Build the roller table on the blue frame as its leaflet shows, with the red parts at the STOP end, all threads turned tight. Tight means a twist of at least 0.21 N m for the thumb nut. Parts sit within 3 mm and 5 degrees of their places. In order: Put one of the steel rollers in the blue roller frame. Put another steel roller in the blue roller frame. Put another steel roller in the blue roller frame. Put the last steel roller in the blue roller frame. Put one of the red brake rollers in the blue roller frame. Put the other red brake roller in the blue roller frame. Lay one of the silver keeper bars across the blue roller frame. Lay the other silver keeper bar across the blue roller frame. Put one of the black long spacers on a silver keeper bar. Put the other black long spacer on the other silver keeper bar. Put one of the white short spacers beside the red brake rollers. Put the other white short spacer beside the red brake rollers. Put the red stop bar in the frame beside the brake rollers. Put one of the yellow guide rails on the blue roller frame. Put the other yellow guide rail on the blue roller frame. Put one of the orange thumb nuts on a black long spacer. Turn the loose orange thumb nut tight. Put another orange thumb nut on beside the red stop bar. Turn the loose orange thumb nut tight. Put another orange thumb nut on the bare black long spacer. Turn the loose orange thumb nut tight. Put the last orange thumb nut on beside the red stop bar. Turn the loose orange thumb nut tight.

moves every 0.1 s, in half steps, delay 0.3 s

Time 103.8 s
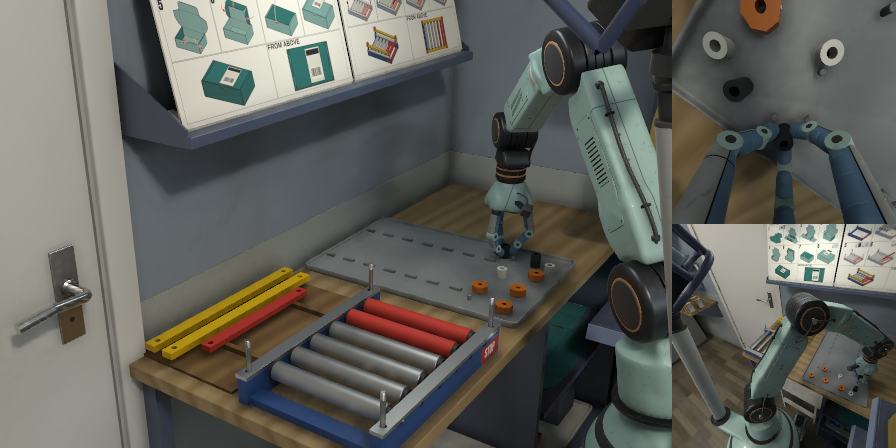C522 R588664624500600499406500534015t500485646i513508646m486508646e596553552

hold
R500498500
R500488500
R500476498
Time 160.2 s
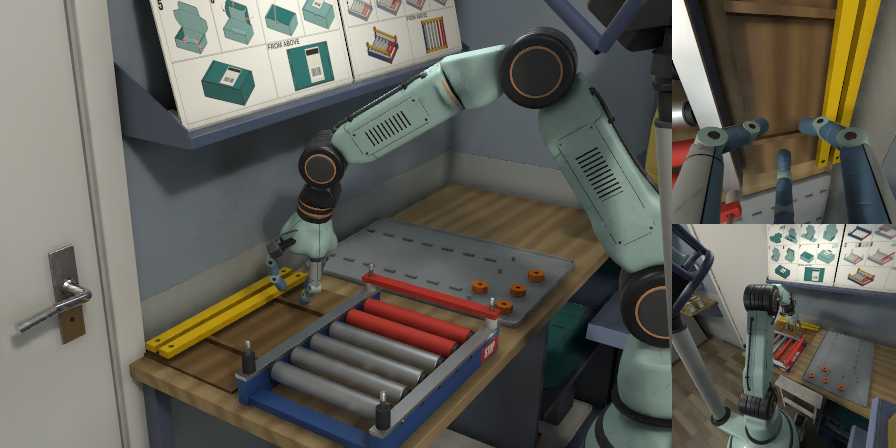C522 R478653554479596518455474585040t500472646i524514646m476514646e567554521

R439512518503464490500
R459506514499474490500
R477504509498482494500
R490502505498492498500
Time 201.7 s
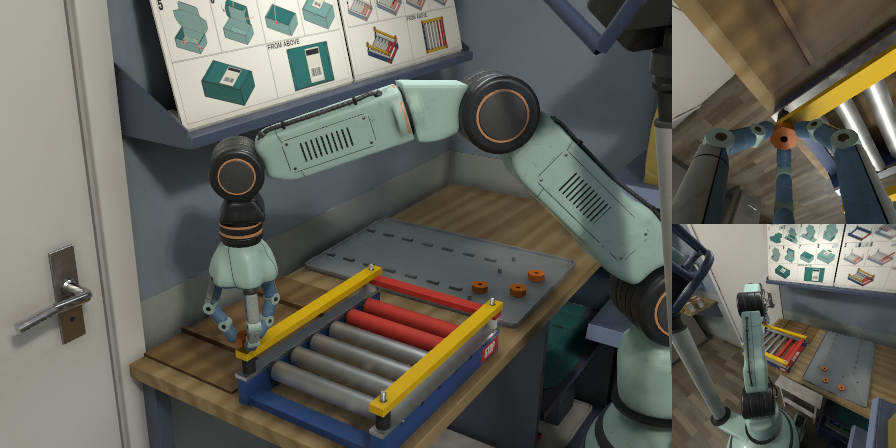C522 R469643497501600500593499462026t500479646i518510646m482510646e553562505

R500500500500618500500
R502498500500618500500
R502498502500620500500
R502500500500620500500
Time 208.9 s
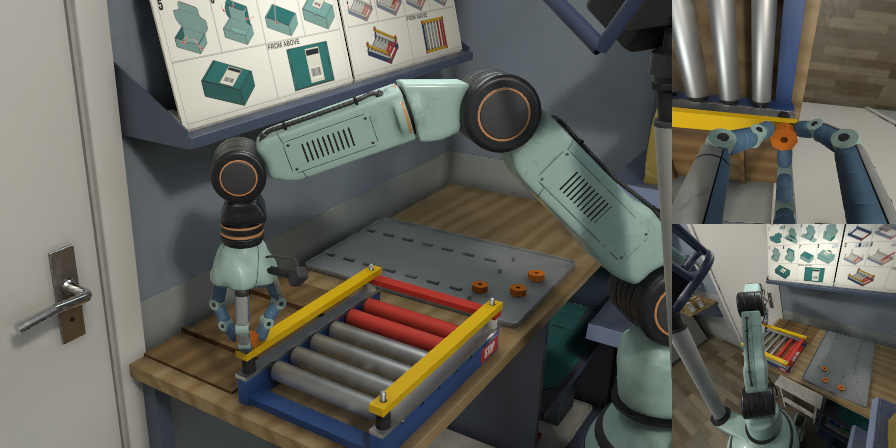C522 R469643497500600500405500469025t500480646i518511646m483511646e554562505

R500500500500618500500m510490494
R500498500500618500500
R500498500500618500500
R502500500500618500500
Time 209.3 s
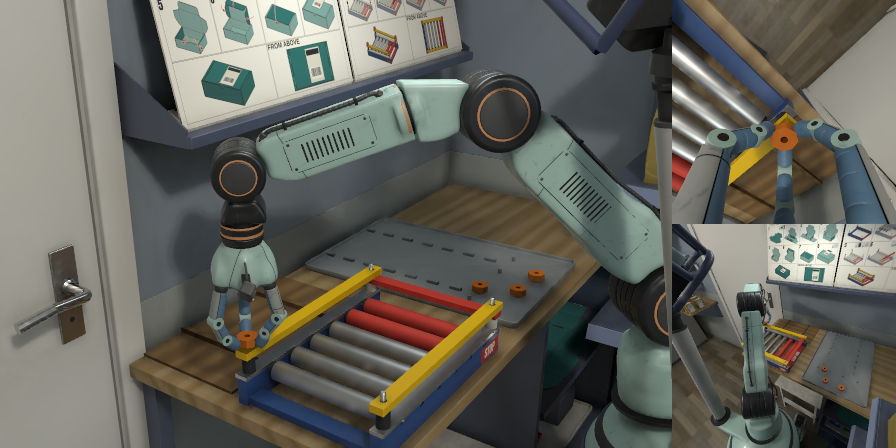C522 R469643498500600500417500555025t500480646i519511646m483511646e553562505

R502500500500618500500
R500498500500618500500
R500498500500618500500
R500500500500618500500
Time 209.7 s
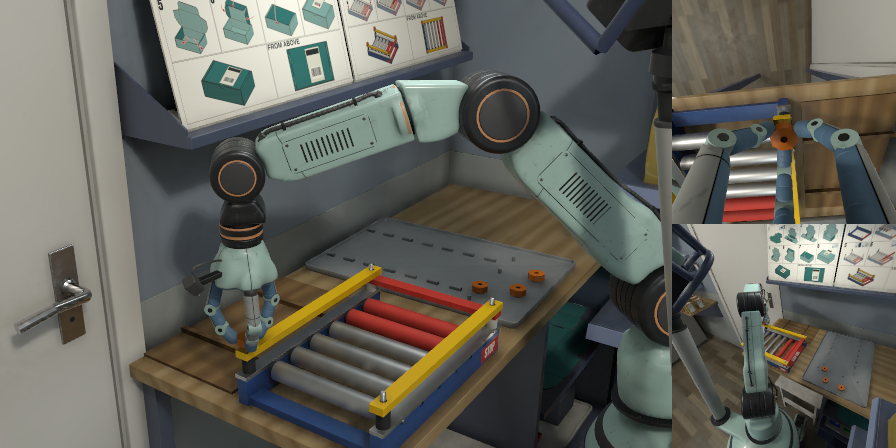C522 R469643498501600500491500600025t500480646i519511646m483511646e553562505

R500500500500618500500
R502498500500612500500t500507497i492496497m508493496
R502498500500572500500t500502499i497499499m503498499
R500500500500530500500t500499500i501501500m499501500
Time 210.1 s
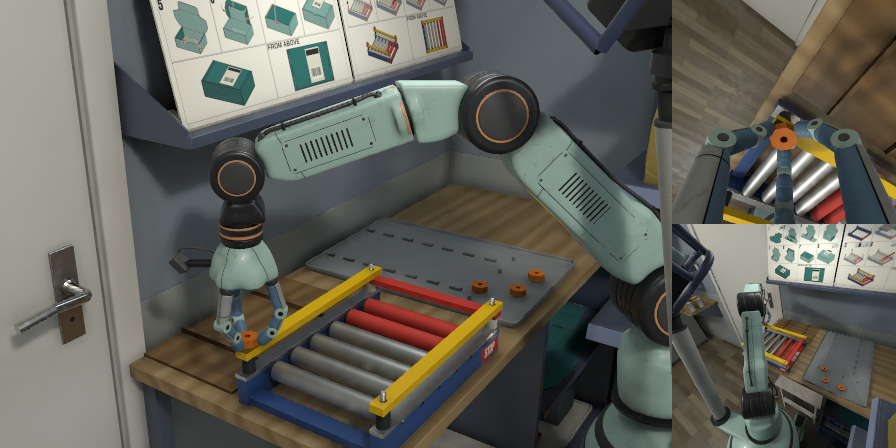C522 R469643498501600500572500570025t500480646i519511646m483511646e553562505

Rt500497500i503502500m497502500
R500500500500490500500t500497500i503502500m497502500
R500500500500448500500
R500500500500404500500t500498500i501501500
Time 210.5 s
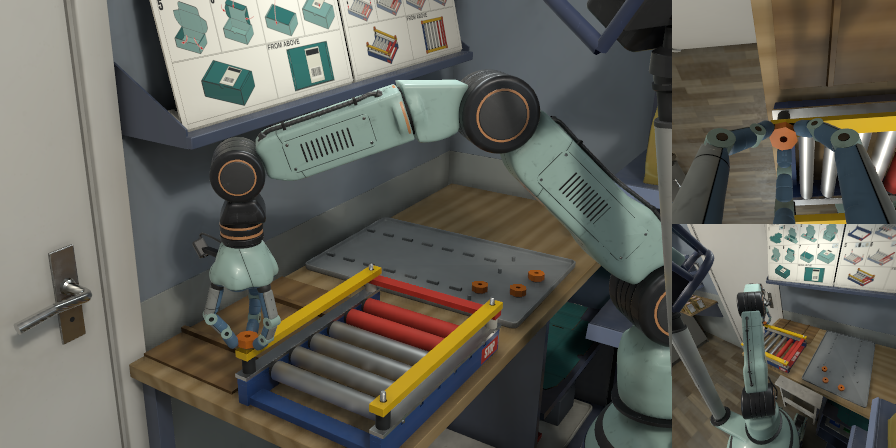C522 R469643497501600499595499533028t500478647i520511646m482512646e553562505

R500500500500386500500m498500500
R500500500500382500500
R500500500500382500500
R500500500500382500500
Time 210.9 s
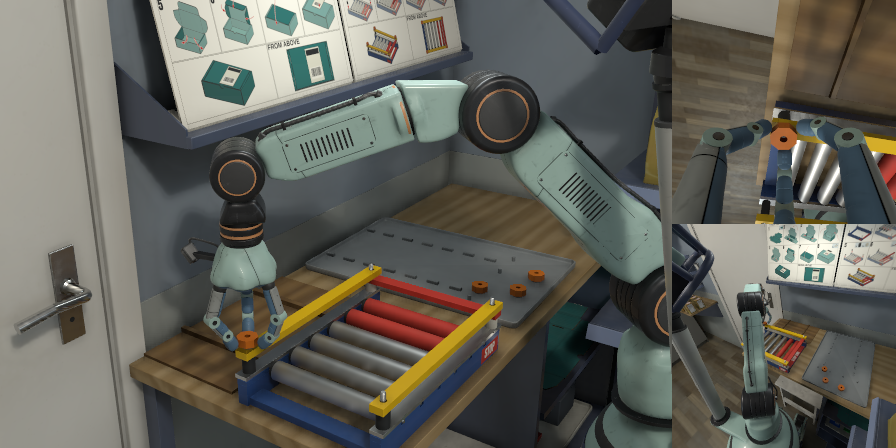C522 R469643498501600500568500573034t500475647i522513646m479513646e553562505

R500500500500382500500
R500500500500380500500
R500500500500380500500
R500500500500382500500
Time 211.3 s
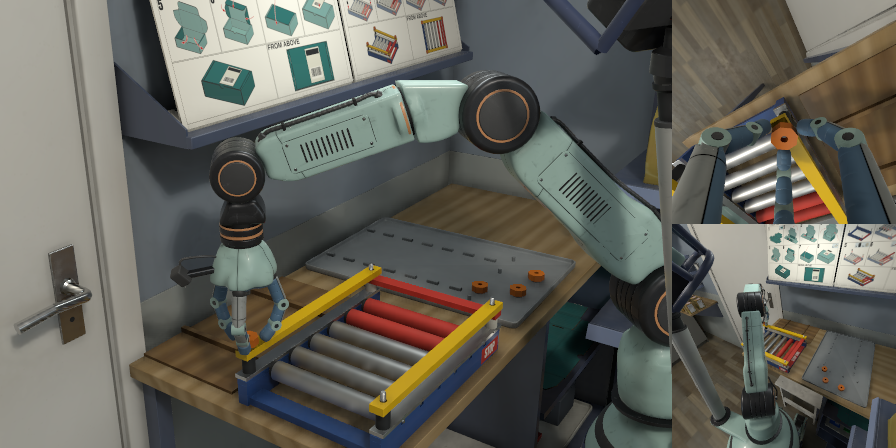C522 R469643497501600500486500599035t500474647i522513646m478513646e553562505

R500500500500382500500
R500500500500382500500
R500500500500380500500
R500500500500380500500
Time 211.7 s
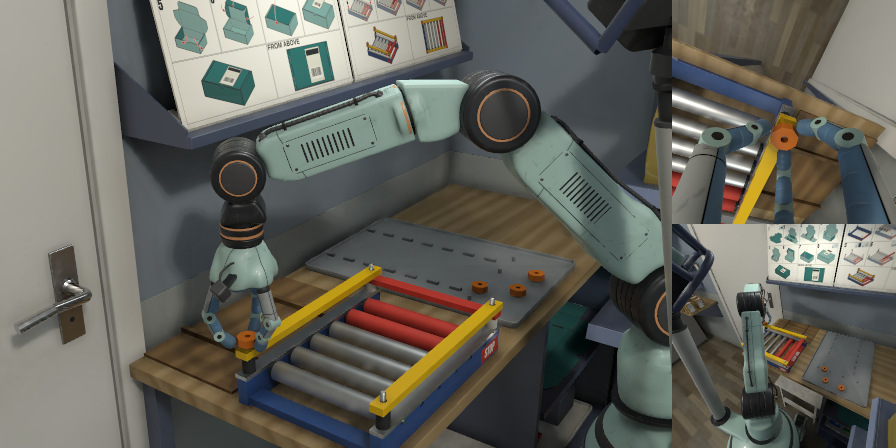C522 R469643497500600500414500552035t500474647i522513646m478513646e554562505

R500500500500382500500
R500500500500382500500
R500500500500382500500
R500500500502382500500
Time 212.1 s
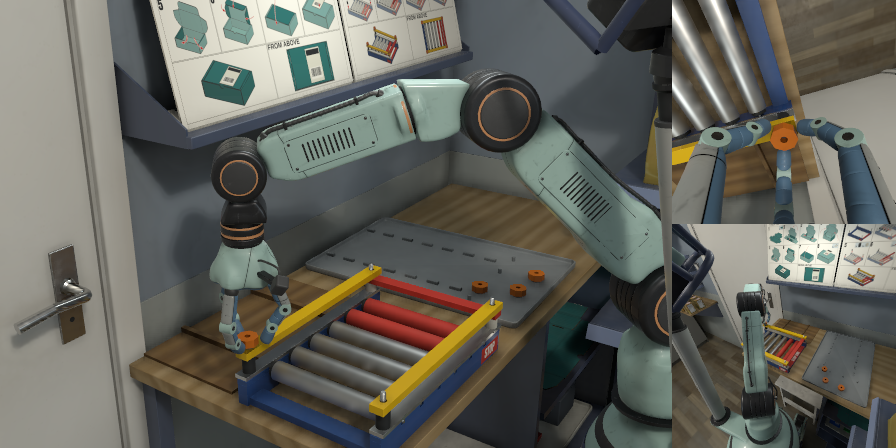C522 R469643497500600500406500465035t500474647i522513646m478513646e554562505

R500500500502382500500
R500500500500382500500
R500500500500380500500
R500500500500380500500
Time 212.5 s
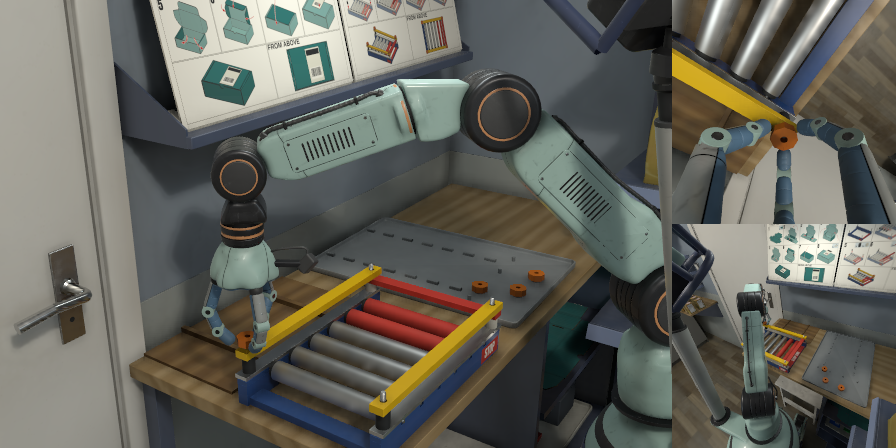C522 R469643497500600500468500405035t500474647i522513646m478513646e554562505

R500500500500382500500
R500500500500382500500t500505500i496498500m504498500
R500500500502384500500
R500500500500390500500t500505500m504498500
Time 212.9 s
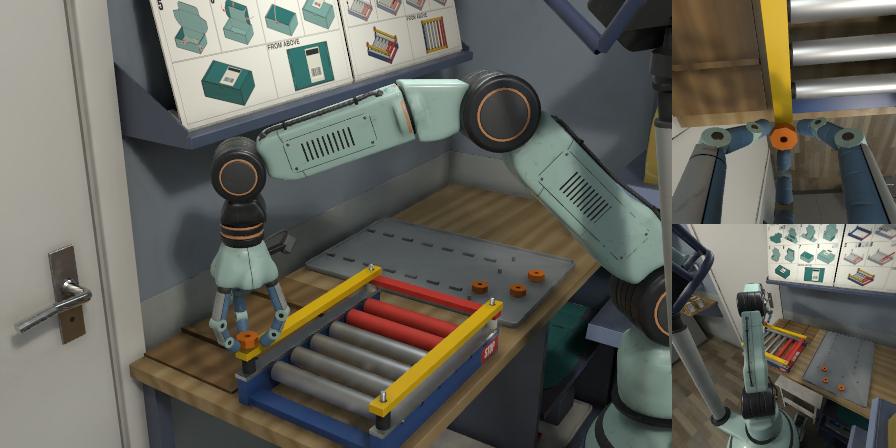C522 R469643497501600499554499416035t500474647i522513646m478513646e553562505

R500500500500430500500t500501500i500499500m501500500
R500500500500474500500t500505498i496497498m504497498
Rt500508497i491495496m509495496
Ri492496496m508496496
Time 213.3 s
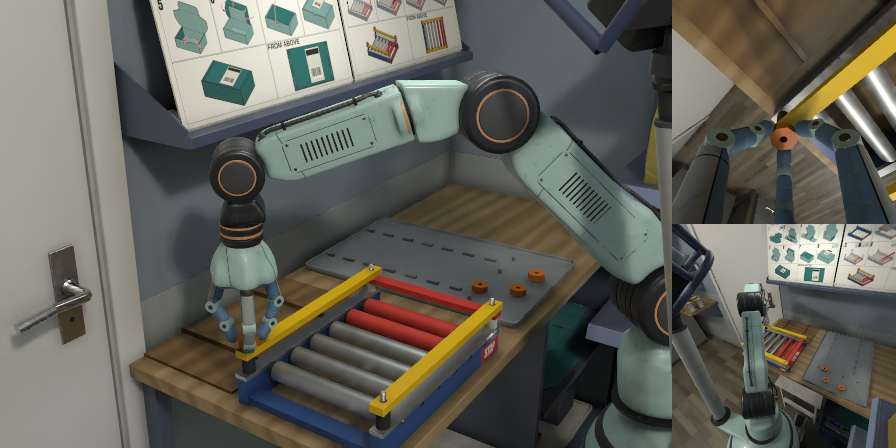C522 R469643498501600499597499475029t500478647i519512647m481511647e553562505

R502500498500508502500t500509496i491495496m509495496
R502500498500550502500t500509496i491495496m510494495
R502500498500594500500i490495495m510494495
R500500498500616498500t500509496i489496495
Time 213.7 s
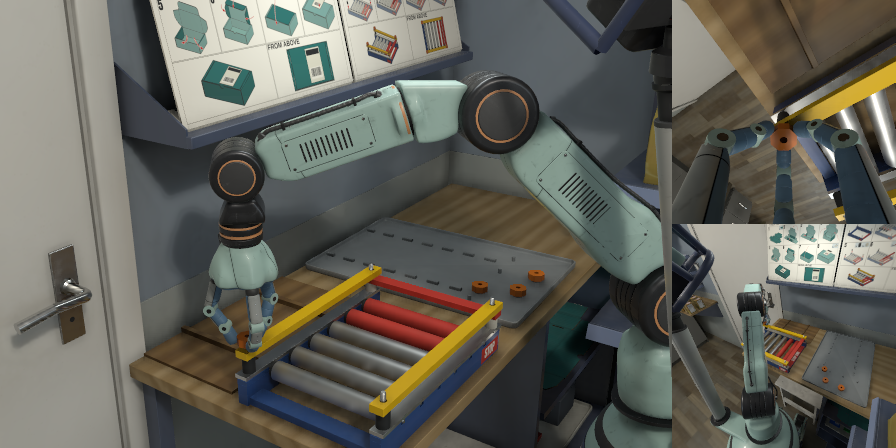C522 R469643498501600500599499486026t500479647i518510646m482511646e553562505

R500498500500620500500
R502498500500620500500
R502500498500620500500
R500500498500618500500
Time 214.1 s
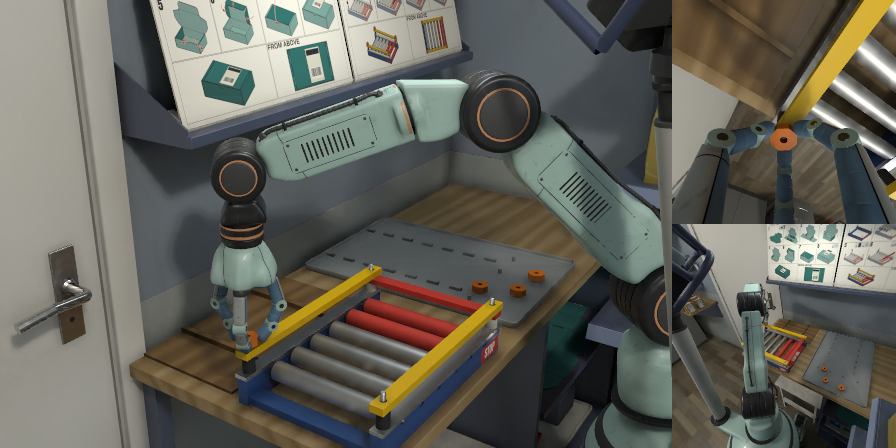C522 R469644498501600500568499427025t500479646i519509646m483511646e553562505

R500498500498618500500
R500498500498618500500
R502500500500618500500
R502500498500618500500t500509496m509492495
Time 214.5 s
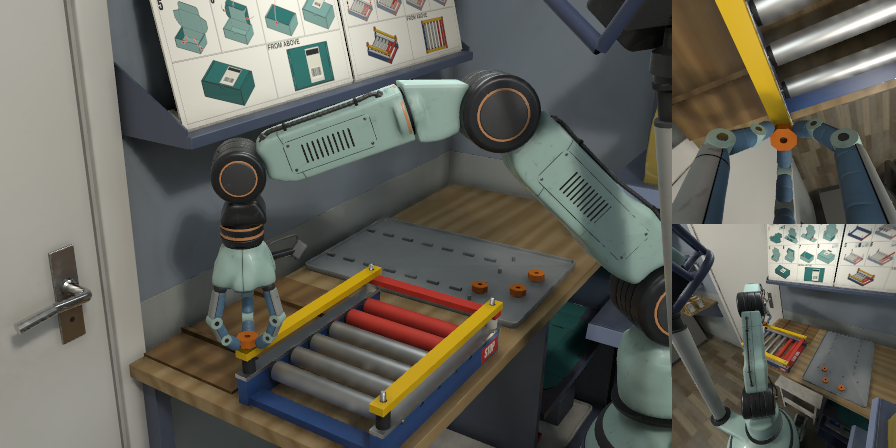C522 R469644497500600500485500401025t500479646i518509645m482511646e554562505

R500498498500620500500
R500498500500618500500
R500500500500618500500
R500498500500618500500
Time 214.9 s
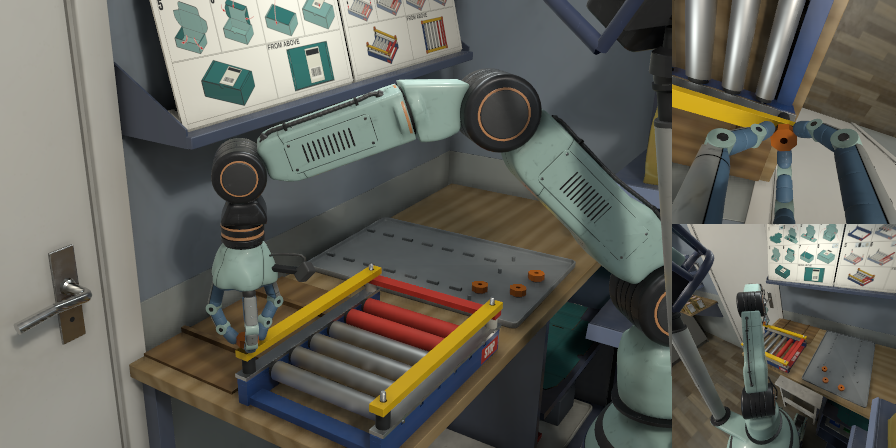C522 R469644497500600500414500450025t500480646i518510645m482511646e554562505

R502498500500618500500
R502500500498620500500
R502498500498618500500
R502498500500618500500
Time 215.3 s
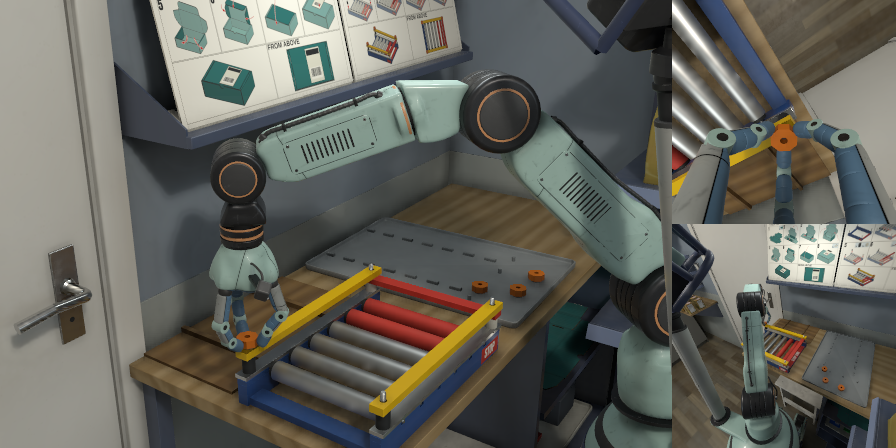C522 R469644497501600500406500535025t500480646i518510645m482511646e553562505

R502500500500618500500
R502498500500618500500
R502498500500620500500
R502500500500618500500
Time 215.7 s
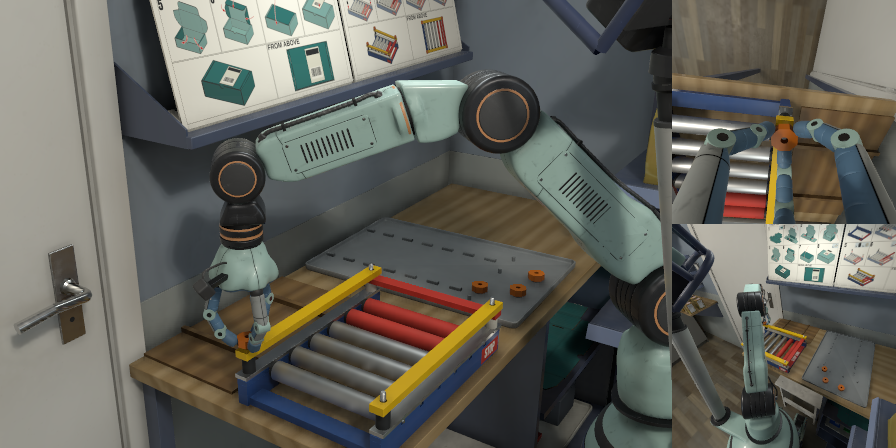C522 R469644497501600500459501591025t500480646i518510645m482511646e553562505

R504498500500618500500i489496495
R504498500500618500500
R502500500500610500500t500507497i491498497m507494497
R502498498500572500500t500503499i497499499m502498499
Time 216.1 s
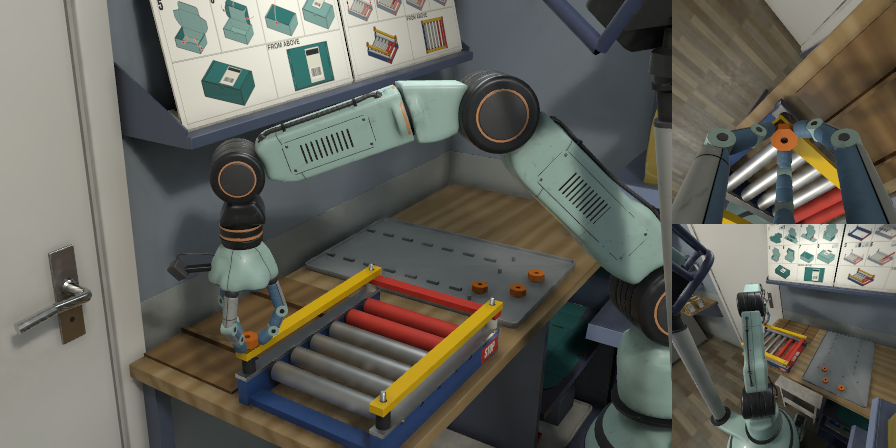C522 R469644497501600500544500590025t500480646i518510645m482511646e553562505

R502498498500530500500t500499500i501501500m499501500
Rt500497500i503502500m497502500
R502500500500490500500
R502500500500446500500
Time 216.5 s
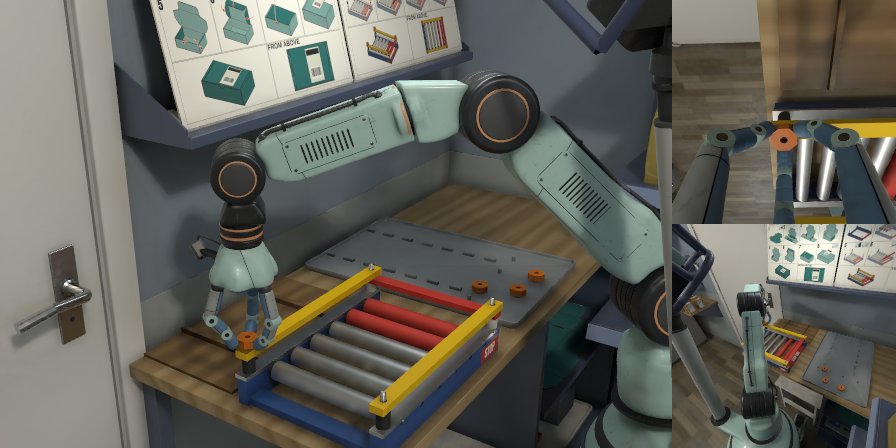C522 R469644498501600500594500535026t500479646i519510646m482511646e553562505

R500500500500404500500
R500500500500384500500i499500500
R500500500500384500500t500499500i499500500
R500500500500382500500i500501500m499500500
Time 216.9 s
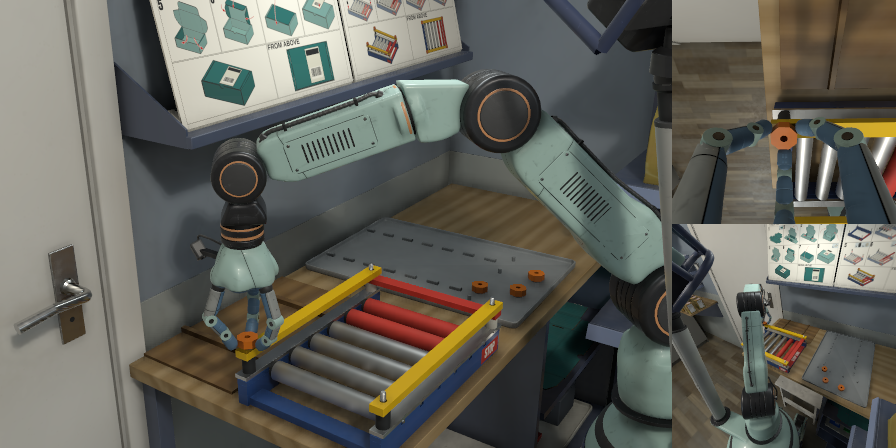C522 R469644497500600500582500557033t500476646i522512646m479513646e554562505

R500500500500382500500
R500500500500382500500t500499500
R500500500500382500500i501500501m499500501
R500500500500382500500
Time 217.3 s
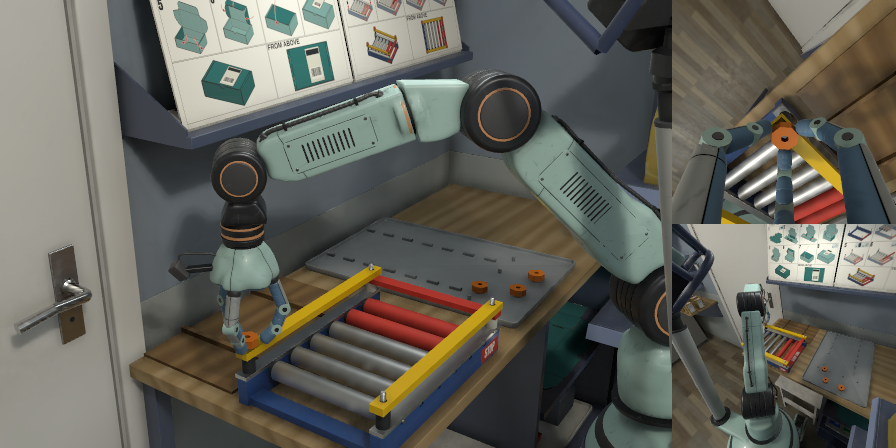C522 R469644497500600500520500598033t500475646i521512646m479513646e554562505

R500500500500380500500
R500500500500382500500
R500500500500382500500
R500500500502382500500
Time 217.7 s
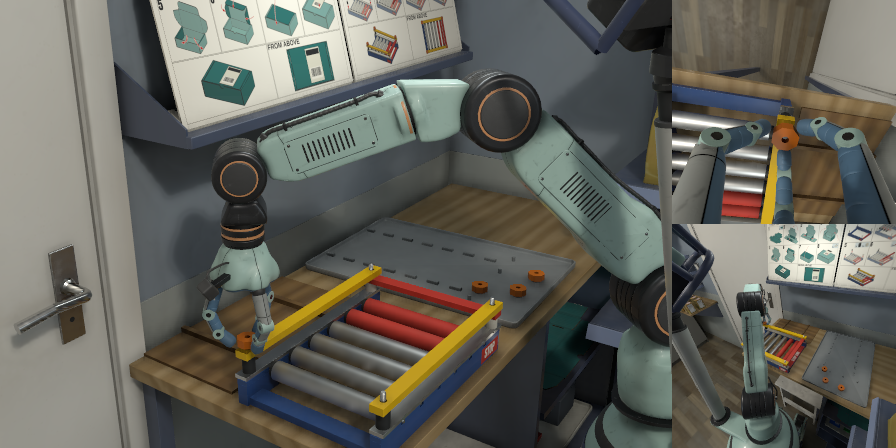C522 R469644497500600500428500569035t500474646i522513647m478513647e554562505

R500500500502382500500
R500500500500380500500
R500500500500380500500
R500500500500382500500
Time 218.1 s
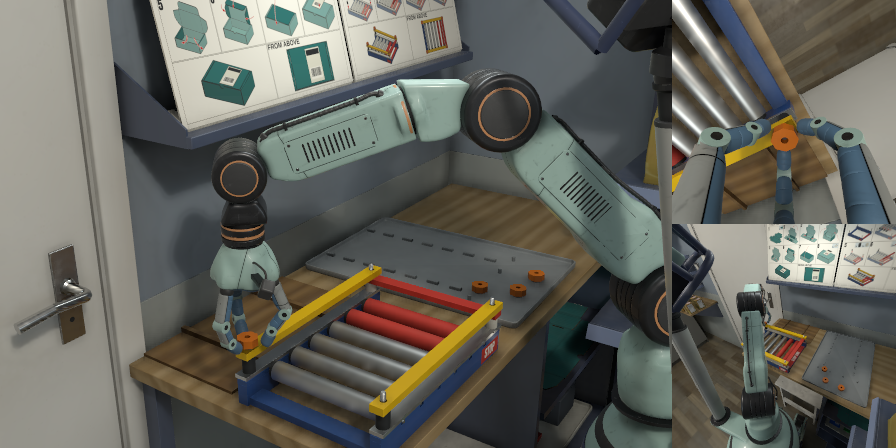C522 R469644497500600500400500499035t500474646i522513647m478513647e554562505

R500500500500384500500
R500500500500380500500
R500500500502382500500
R500500500502382500500
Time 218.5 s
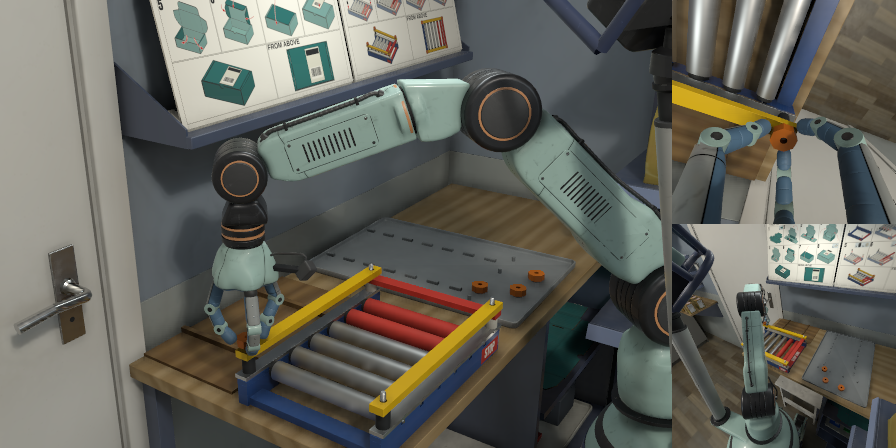C522 R469644497500600499448499415035t500474646i522513647m478513647e554562505

R500500500500382500500
R500500500500382500500
R500500500500382500500t500504500i495498500m505497500
R500500500500380500500
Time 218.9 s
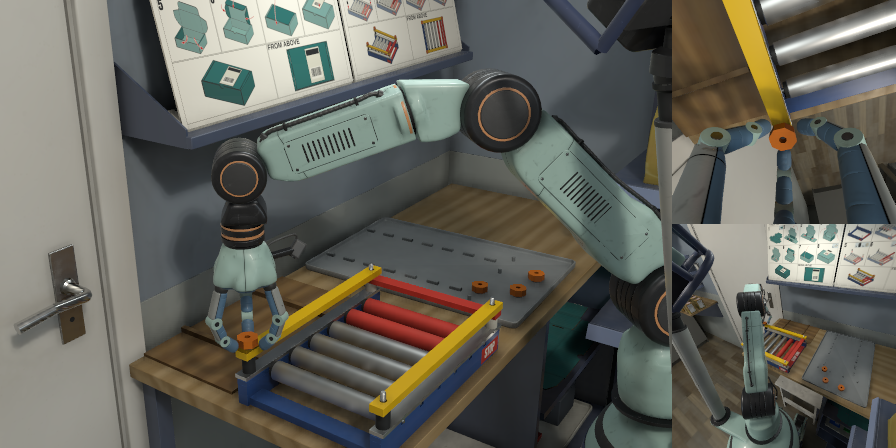C522 R469644497500600500534500406035t500474646i522513647m478513647e554562505

R500500500500388500500t500504500i495497500
R500500500500432500500t500501500i498499499m502499499
Rt500505498i494496497m506497497
R500500500500496500500t500508496i490494494m511495494
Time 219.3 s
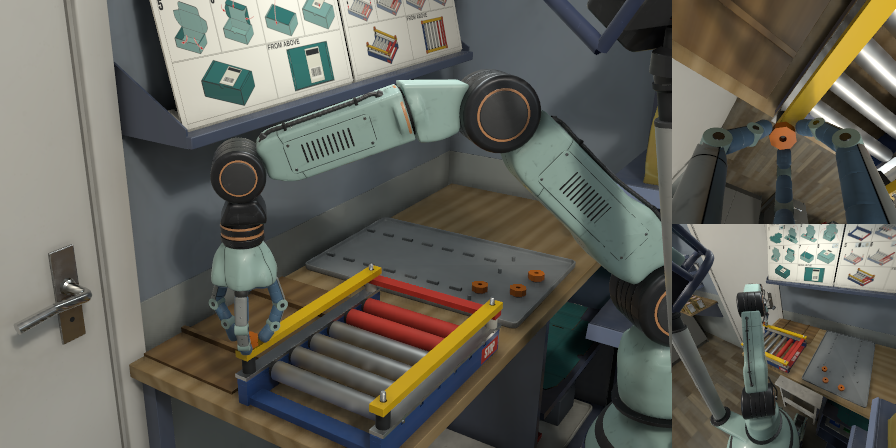C522 R469644497501600499590499457030t500477647i520512647m481511647e553562505

R500500500t500507497i493495496m508497496
hold
R500498500500508500500t500507497i491493496m509496496
R500498500500550500500t500512495i485490492m516493492
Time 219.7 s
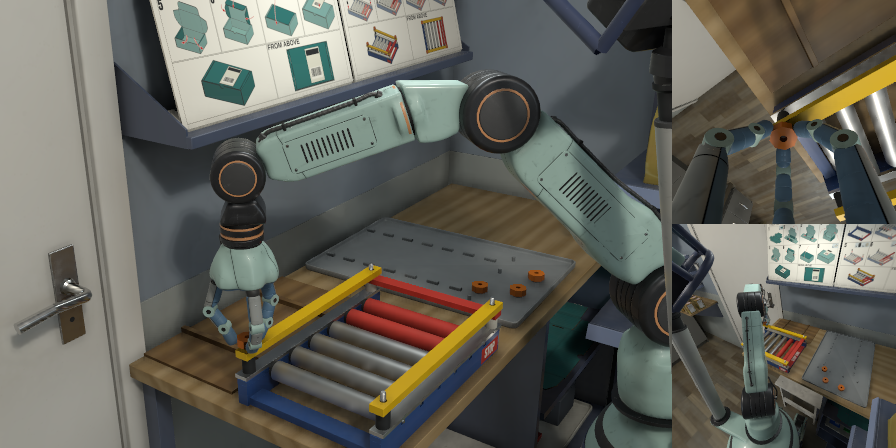C522 R469644497501600499599499486026t500478646i518511646m482510646e553562505

R500500502500594500500t500514494i482488490m518491491
R500500502500614500500t500516493i480488489m519490490
R502498502500618500500t500518491i478487486m521488487
R502498502500620500500t500520490i476485484m524487485
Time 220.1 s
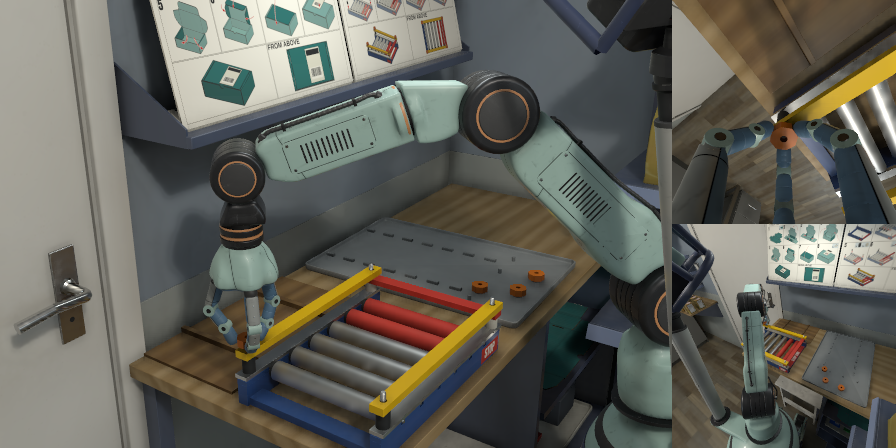C522 R469644497501600499596499471026t500478646i518510646m483510646e553562505

R502498502500618500500t500521489i475485483m525487484
R502498500500618500500
R502498500500618500500t500520490
R502498500500618500500
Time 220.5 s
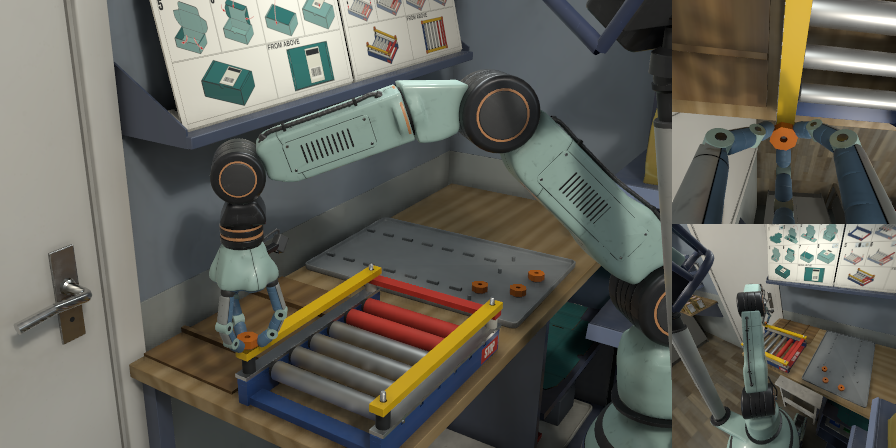C522 R469644497500600499528499404024t500479646i517510646m483509646e554562505

R504498500500618500500
R504498500500620500500
R502498500498618500500
R502498498498618500500
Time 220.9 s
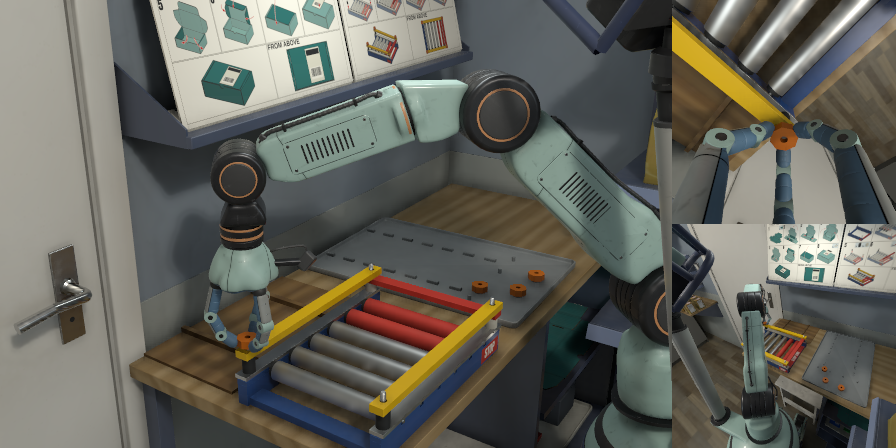C522 R469644498500600500444500417024t500479646i517511646m483509646e554562505

R502498498500620500500
R502498498500618500500
R502498498500618500500
R502498498498620500500
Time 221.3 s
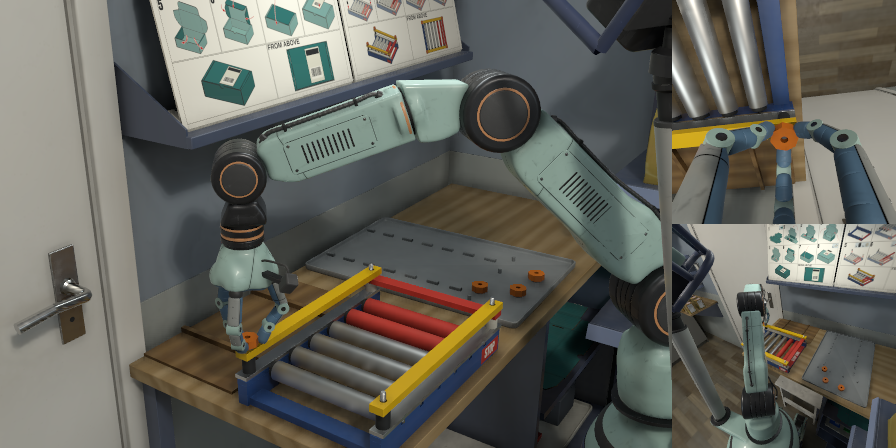C522 R469644498500600500400500492024t500480645i517511646m483510646e554562505

R500498498498620500500
R500498498500618500500
R500498498500620500500i471487483m521483485
R500498500500620500500t500516492i473494486m516480487
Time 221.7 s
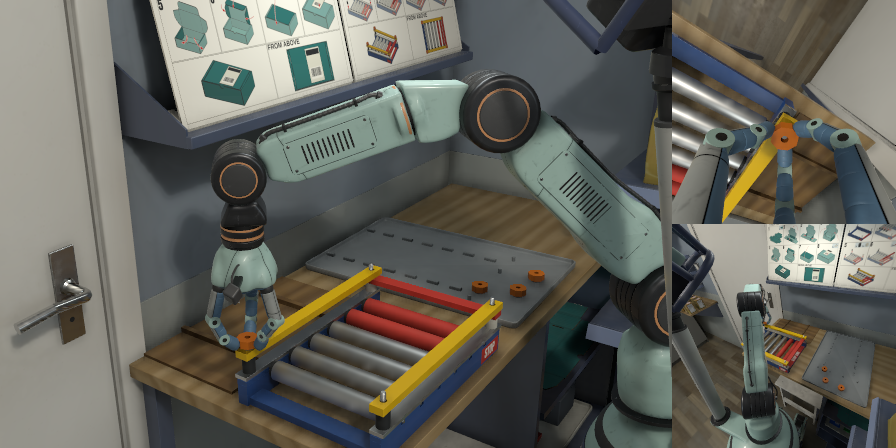C522 R469644498500600500431501573024t500480645i519509646m485512645e554562505

R500498500500618500500t500518490i469497484m515475485
R500496500500620500500i467499484m514473485
R500496500500616500500i467500484m513472485
R502496502500588500500i467502484m513470485
